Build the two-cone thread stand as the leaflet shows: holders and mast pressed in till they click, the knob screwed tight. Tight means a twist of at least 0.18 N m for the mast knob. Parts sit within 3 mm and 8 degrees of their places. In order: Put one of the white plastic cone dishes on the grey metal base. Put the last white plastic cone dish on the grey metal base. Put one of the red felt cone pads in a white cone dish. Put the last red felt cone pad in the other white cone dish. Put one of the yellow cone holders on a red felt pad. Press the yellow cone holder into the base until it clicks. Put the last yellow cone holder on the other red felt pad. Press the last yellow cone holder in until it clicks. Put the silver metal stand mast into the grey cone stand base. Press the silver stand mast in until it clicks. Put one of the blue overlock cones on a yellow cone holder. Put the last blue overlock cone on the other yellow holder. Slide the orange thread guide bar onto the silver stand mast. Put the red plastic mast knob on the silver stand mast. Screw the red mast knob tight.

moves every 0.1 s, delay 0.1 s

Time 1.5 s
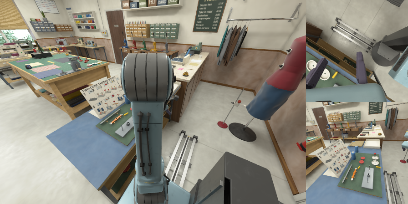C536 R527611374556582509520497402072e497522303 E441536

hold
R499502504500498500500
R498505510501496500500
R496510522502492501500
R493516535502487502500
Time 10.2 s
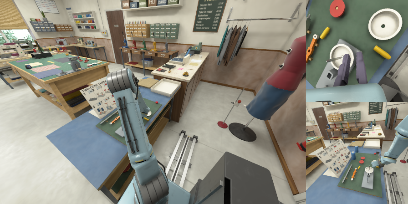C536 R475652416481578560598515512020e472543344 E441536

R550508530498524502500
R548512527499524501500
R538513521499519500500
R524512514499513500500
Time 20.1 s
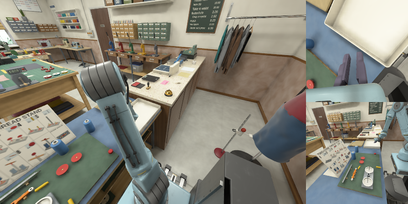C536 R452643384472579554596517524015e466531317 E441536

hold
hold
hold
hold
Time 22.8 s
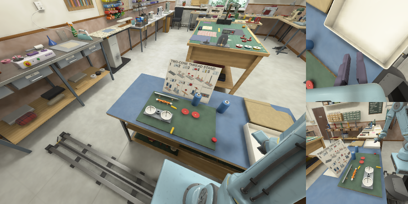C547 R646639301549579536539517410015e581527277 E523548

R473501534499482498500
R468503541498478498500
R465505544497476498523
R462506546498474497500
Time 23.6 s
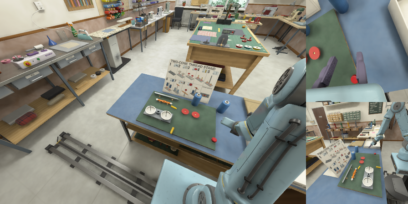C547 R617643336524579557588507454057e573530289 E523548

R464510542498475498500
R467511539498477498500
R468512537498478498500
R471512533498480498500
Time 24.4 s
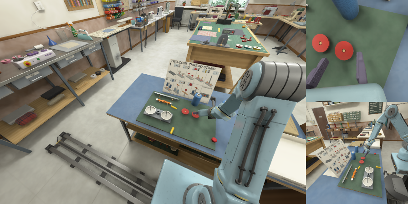C547 R592652365494581558599500510069e572539303 E523548

R499500501
hold
hold
R500506503
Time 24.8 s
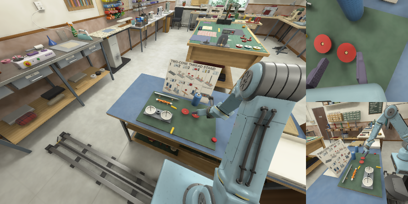C547 R591652366494581558599499512069e573540303 E523548

R499512506
R498517508499499500500
R498518507
R497515504
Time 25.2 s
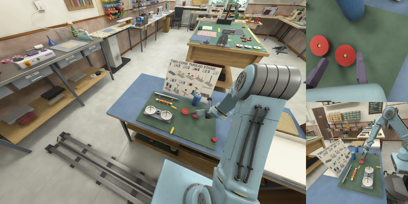C547 R591657369493582557599500513069e573544309 E523548

R496509501500500499485
hold
hold
R500500500
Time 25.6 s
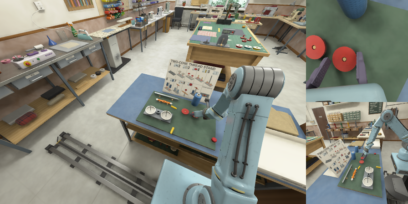C547 R590661369494582557599499513057e572546311 E523548

R500499500500500500495
R500493500
R500485500
R497473500500499500500
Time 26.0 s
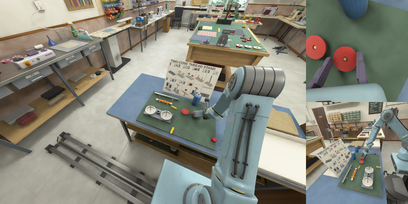C547 R590659369494582557599499513057e572544308 E523548

R490464500500497501500
R475467498500495500500
R460477498500494500500
R448485499500493500500
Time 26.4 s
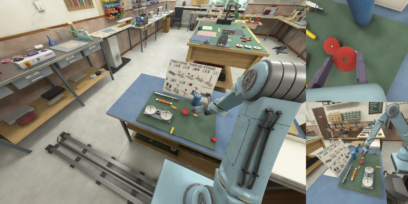C547 R582646369490582557598499518057e568535298 E523548

R445490498500494500500
R442492498500494500500
R441492498500493500500
R441491497500493500500
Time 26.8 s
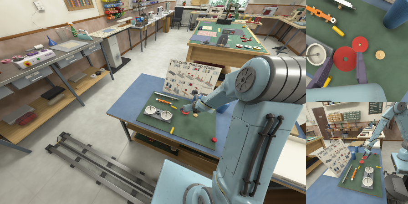C547 R558641368485582555596499527057e557531294 E523548

R443492497500494501500
R451498498500494501500
R462504499500495500500
R478505500500497500500
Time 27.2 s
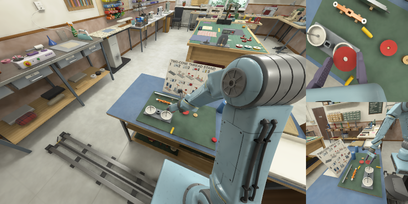C547 R535639367479582554593500536057e547531293 E523548

R493502500
hold
hold
R500505500
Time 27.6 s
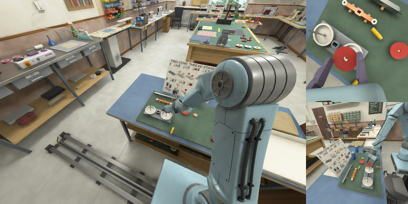C547 R531640367479582553593500538057e546531293 E523548

R499512500499500499500
R499519500
R500523500
R500525500
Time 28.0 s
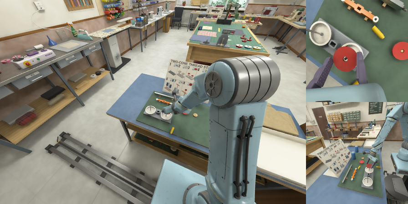C547 R531646367479582553593499538057e540535298 E523548

R500523500
R500518500
R500512500500500500510
R500506500500500500503
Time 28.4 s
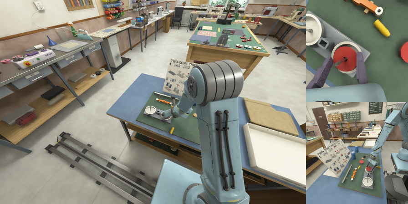C547 R531655367479582553593499538057e535540304 E523548

hold
hold
hold
hold
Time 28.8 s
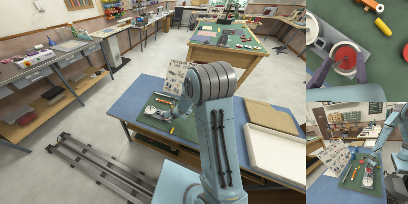C547 R531656367479582553593499538060e535541304 E523548

hold
R501494497
R504488494
R510482493500501500500
R517480495500503500509
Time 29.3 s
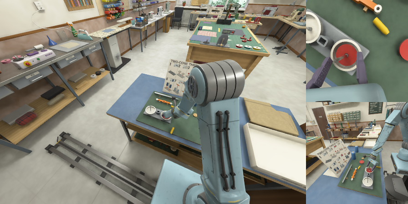C547 R533651365480582553593499537060e538537300 E523548

R531484502500506500500
R545492509500508500500
R553500514501509500500
R553504515501510500500
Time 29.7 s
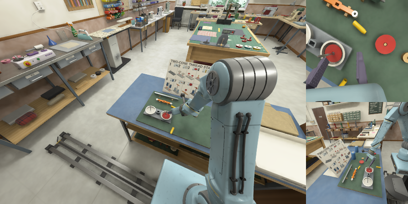C547 R551647368486582555596499527069e548535299 E523548

R549508514500510500500
R545510512500508500500
R533510508501506500500
R522507506501504500500
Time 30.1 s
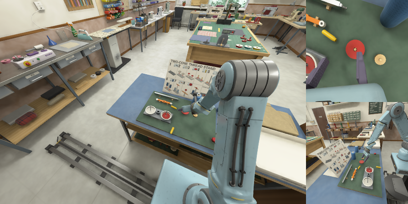C547 R570651373492582557599499514069e556539305 E523548

R510504503500502500500
R503501501500501500500
hold
hold
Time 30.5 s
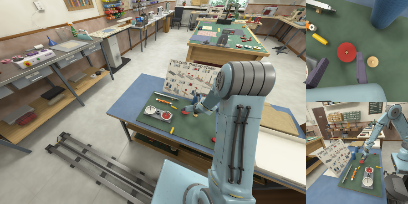C547 R572652374493582557599499512069e557540307 E523548

R500506503
R499512507
R499517509
R499518507
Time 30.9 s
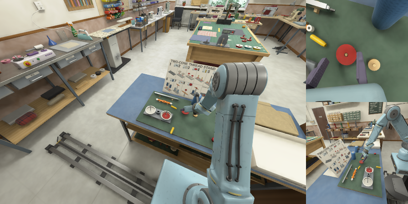C547 R572657376493582557599499512069e556544311 E523548

R497514504
R496509501500500500486
hold
hold
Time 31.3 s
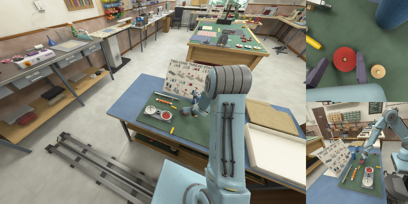C547 R571661377493582557599499512063e555547314 E523548

hold
R499499500500500500495
R499494500
R499486500
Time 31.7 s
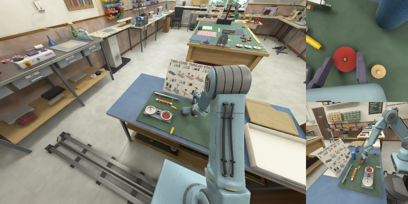C547 R571660377493582557599499512057e555547313 E523548

R497473500
R491464500e510475472
R477468500
R462478500
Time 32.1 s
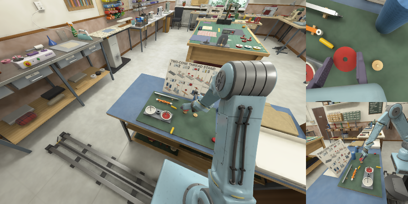C547 R566647377493582558599499512057e556538304 E523548

R450486501
R445490500
R444493501
R443493501
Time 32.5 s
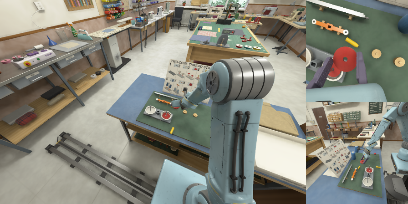C547 R543642377493582557599499512057e542535299 E523548

R444492500
R443492500
R443493501
R445495501
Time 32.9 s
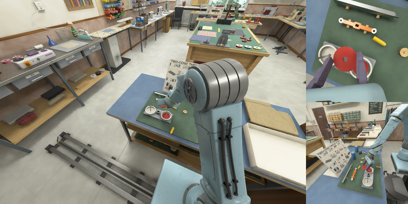C547 R518639377493582557599500512057e528536295 E523548

R452500500
R463505500
R479505500
hold
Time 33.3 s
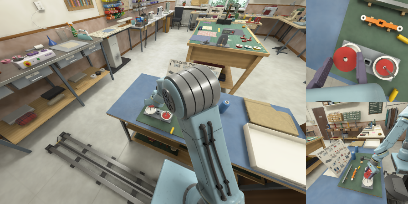C547 R501640377493582557599500512057e518539293 E523548

hold
hold
R501505501
R501512501
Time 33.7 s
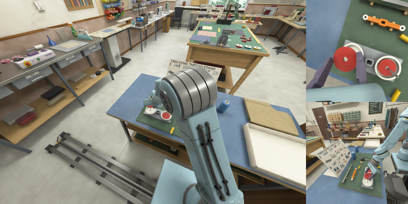C547 R502641377493582557599500512057e517539294 E523548

R500519501
R500523500
R500525500
R500524500
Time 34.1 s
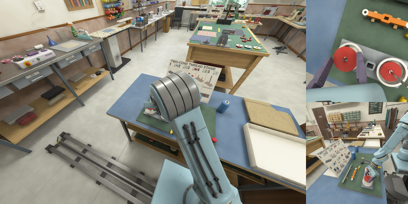C547 R502650377493582557599500512057e510545297 E523548

R500519500
R500512500500500500510
R500506499500500500503
hold
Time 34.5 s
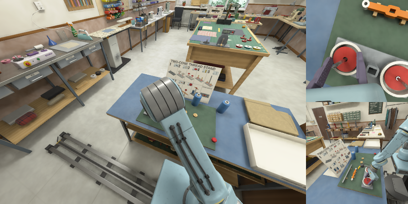C547 R502656377493582557599500512057e505550298 E523548

hold
hold
hold
hold
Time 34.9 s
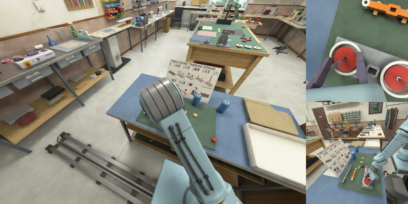C547 R502656377493582557599500512060e505550298 E523548

hold
R501494497
R502488494
R508483493500497500500
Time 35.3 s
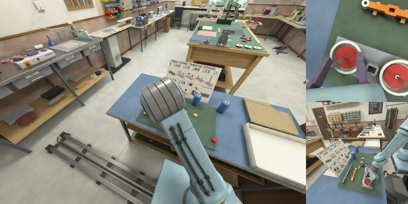C547 R502654376493582557599500512060e506547297 E523548

R515481495501493501500
R529486502503486502500e540484507
R539494509504480502481e548492519
R547501514504477503500e551500527
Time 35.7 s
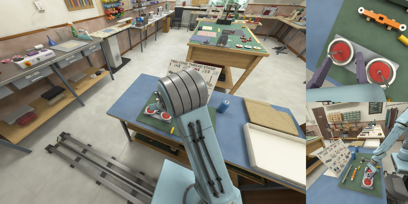C547 R513648377481579558595500531058e521541299 E523548

R549504514504475503469e552506530
R549508514504475503500e549512530
R548510513504475503500e546518530
R544511511504477503500e542521528
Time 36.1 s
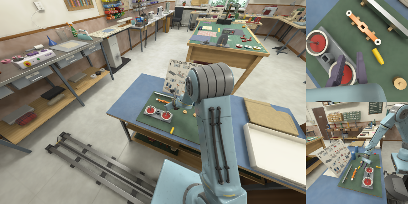C547 R535650383457574551577500564027e542546312 E523548

R539512510504480503500e537522525
R529510507503485502500e527520519
R519507505502490501500
R508503502501495501500
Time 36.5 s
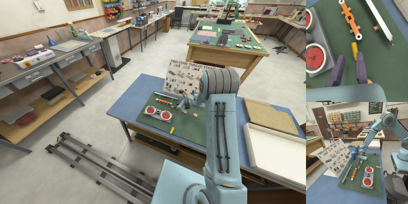C547 R548655386444571543560499580027e554554320 E523548

hold
hold
hold
R496505503
R493511505
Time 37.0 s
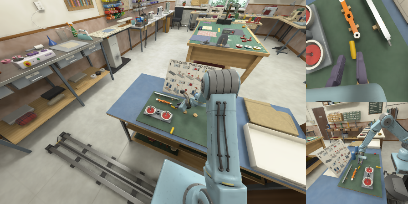C547 R548655386443570542559499581027e555555321 E523548

R491516505
R492516504501500499500
R493513501
R496508498500500500473
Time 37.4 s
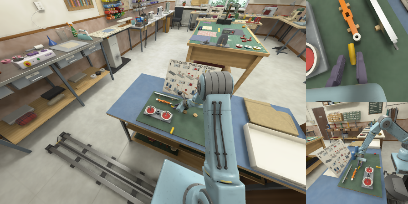C547 R545662388443571543559498581027e553559324 E523548

hold
hold
hold
hold
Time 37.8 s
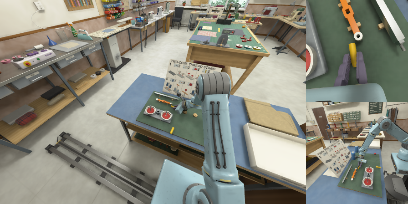C547 R544663388443571542559498581014e553560324 E523548

hold
R499499500
R499493500
R498486499501499499500
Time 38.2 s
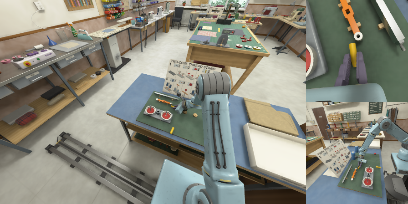C547 R544663388443571542559498581014e553559324 E523548

R493482498502495493500
R487481496503489487500
R480482494505484480500
R476483493506481476500
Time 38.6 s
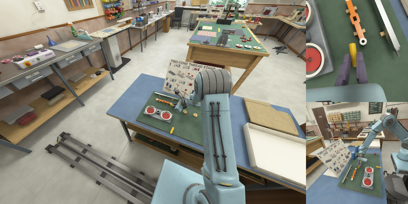C547 R540655386449576539548488587014e544552317 E523548

R473485493507479473500
R473486493507479473500
R472487493507479473500
R472487493508478473500
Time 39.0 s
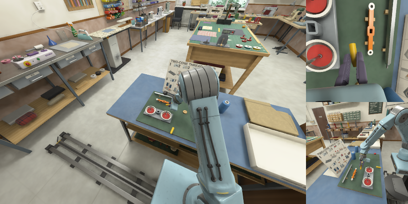C547 R528648383470589535510466594014e525546307 E523548

R472487493508478473500
R472487493507478473500
R471487494507479472500
R471487495508479472500e445514466
